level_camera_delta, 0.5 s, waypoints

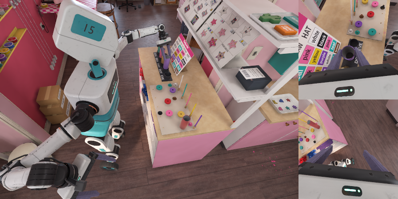R -157 687 121, 44 89 15, -41 34 -85, 128. L 204 852 1129, 31 82 -48, -84 0 -54, 52. Base. Camera 1878, 3 80 60, 100 -4 0

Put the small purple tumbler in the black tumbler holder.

R500500500 L499540500500500500490 B500500500
